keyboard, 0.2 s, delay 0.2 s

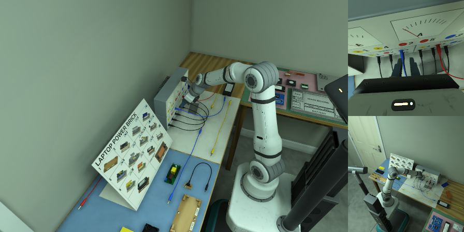R 43 855 1019, -45 86 22, 45 1 89, 20. Base. Camera 965, -1 68 73, 100 1 0

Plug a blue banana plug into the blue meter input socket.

> d45 f5 w25 e13 z3
